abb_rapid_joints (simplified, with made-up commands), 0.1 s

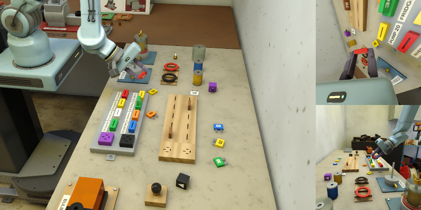R joints 0 37 -31 135 -33 -56 -61, 522 -143 94, 72 4 -70, -65 -31 -69, 27. Torso joints 507. Camera 709 -975 620, -11 79 -61, 99 14 0
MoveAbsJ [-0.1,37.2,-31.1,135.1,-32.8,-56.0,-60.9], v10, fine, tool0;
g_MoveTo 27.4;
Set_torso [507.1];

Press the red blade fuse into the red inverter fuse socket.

MoveAbsJ [-1.0,38.0,-34.0,135.8,-33.1,-59.0,-68.4], v150, fine, tool0;
g_MoveTo 0.0;
